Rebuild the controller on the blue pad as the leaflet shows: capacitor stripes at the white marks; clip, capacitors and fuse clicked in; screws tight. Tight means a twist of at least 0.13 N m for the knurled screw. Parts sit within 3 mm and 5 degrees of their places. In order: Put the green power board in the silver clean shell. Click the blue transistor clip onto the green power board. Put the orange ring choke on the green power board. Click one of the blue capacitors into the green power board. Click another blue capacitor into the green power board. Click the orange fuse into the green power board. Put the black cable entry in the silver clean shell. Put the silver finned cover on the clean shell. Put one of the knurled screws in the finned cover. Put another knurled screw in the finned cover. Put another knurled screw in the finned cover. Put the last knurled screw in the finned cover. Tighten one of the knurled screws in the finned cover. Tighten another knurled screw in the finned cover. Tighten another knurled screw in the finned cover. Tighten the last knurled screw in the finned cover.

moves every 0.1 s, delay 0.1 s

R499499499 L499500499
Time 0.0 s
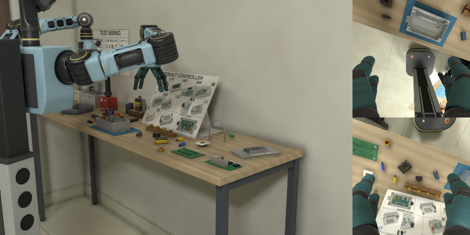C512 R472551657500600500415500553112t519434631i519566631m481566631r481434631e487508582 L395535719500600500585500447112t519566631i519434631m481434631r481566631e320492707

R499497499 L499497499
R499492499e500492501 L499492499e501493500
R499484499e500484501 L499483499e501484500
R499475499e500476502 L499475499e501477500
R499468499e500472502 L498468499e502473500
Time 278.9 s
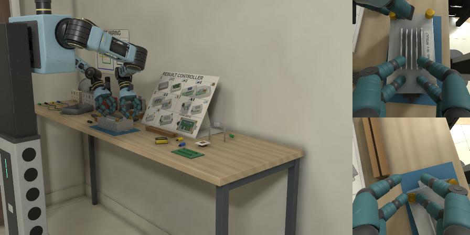C512 R444592716522587455410500456028t519478631i519522631m481515630r481486629e456521672 L414592735539582459427501431017t518516631i519484631m481483631r481517631e332508783

R495500501500575500500
R495499502500575500500e512512475 Lr500510504
R496499503500574500500e517511466
R497500504500574501500e519512457
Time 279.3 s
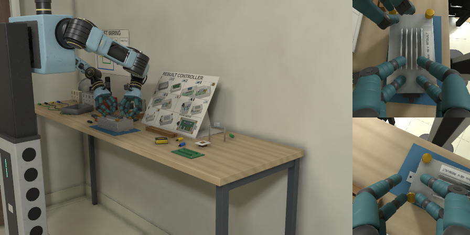C512 R441592716475587457413500550028t519478631i519522631m481514630r481486629e457526667 L414592735540582459427501431017t518516631i519484631m481483631r481516631e331508783

R498500505500575501500
R500499505500575501500
R501499505500575501500 Lm500501501
R502499505500575500500
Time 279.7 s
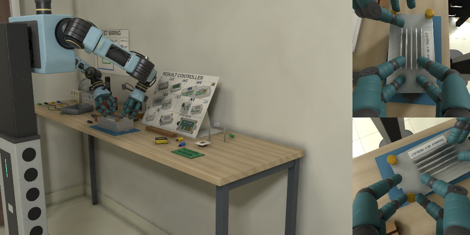C512 R439592719451587490481500598028t519478631i519522631m481514630r481486629e462531652 L414592735540582459427501431017t518516631i519484631m481483631r481516631e331508783

R503500505501575500500 Lm500501500
R504499504501575500500e503503442 Lr500510503
R505499503502575501500
R505499502502575501500 Lr500510503
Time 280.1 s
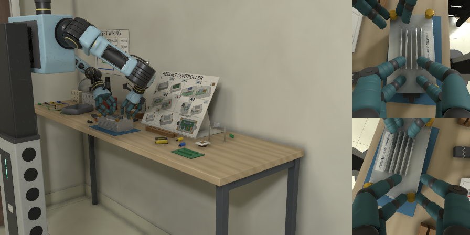C512 R440592721459588526554500584028t519478631i519522631m481514630r481485629e464534632 L414592735540582459427501431017t518516631i519484631m481483632r481516631e331508783

R505499501502575501500
R505499500502573500500
R504498500502563500500 Lm500501500
R503498501502549499500
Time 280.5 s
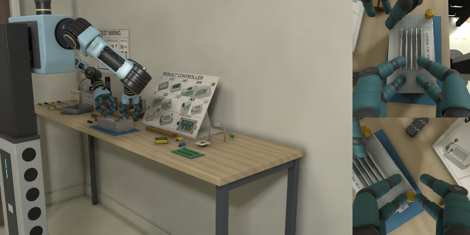C512 R443592722497587548600501505028t519478631i519522631m481514630r481486629e461538621 L414592735539582459427501432017t518516631i519484631m481483631r481516631e332508783

R502498501502531499500
Lm500502500
Lr500509504
hold
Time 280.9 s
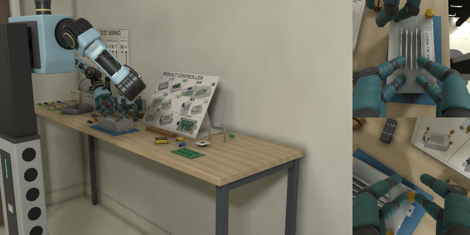C512 R444592722514587548595501470028t519478631i519522631m481514630r481486629e455544622 L414592735539582459427501432017t518516631i519484631m481483631r481516631e332508783

Lr500509503
Lm500502499
Rm500510499r500490499
Rm500508498r500492498
hold
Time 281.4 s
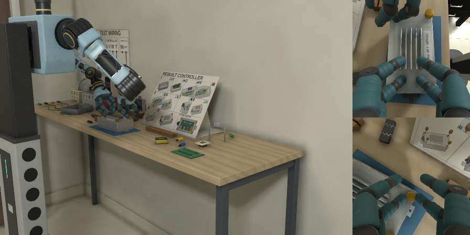C512 R444592722515587548595500469028t519478631i519522631m481514630r481485629e455545622 L414592735539582459427500432017t518516631i519484631m481484631r481516631e332508783

Rm500508500r500493500
Rm500503502r500497502
Rr500500503
Rm500499502r500501503 Lm500500501
hold
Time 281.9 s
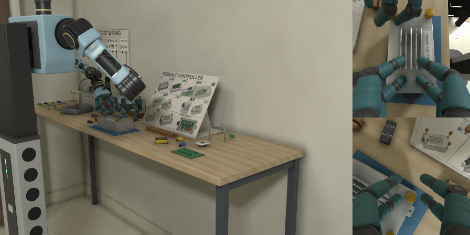C512 R444592723515586548595500470028t519478631i519522631m481524630r481476629e455544623 L414592735539582458427500432017t518516631i519484631m481485630r481516631e332508783

Rr500501501
Lm500499501
Lr500509504
hold
Lm500498501
hold
R500500500500498500500
R499496500500490500500
R499492500499478500500 Lm500498501
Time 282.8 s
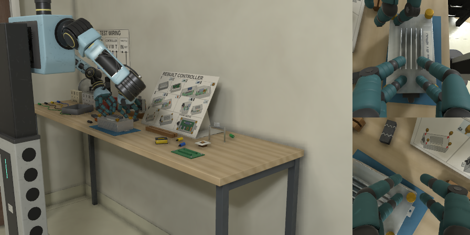C512 R444591723515586548595500470028t519478631i519522631m481523631r481477631e455544622 L414592735539582459427500432017t518516631i519484631m481485631r481516631e332508783

R497489500496461500500 Lr500510504
R497488499492446499500 Lm500497501
R497492498487437497500
R498496498483434494500e519476537
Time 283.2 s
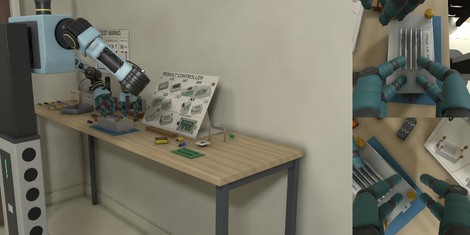C512 R442589722498589546600499507028t519478631i519522631m481522631r481477631e460539623 L414592735539582459427500432017t518516631i519484631m481485631r481516631e332508783

R498500497482433490500e513480546
R499501497483433486500
R501501497486432483500
R503500497489433480500 Lm500497501
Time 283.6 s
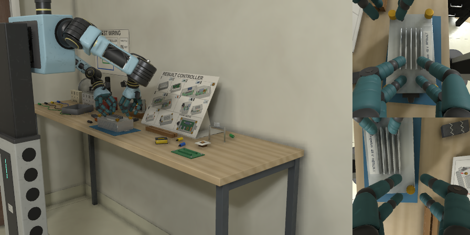C512 R441589721482596519567498574028t519478631i519522631m481522631r481477631e465532635 L414592735539582459427500432017t518516631i519484631m481485631r481516631e332508783

R503500498493433478500 Lr500511504
R504500499498433476500e504483522 Lm500496501
R504499501503433477500
R504498502507434478500
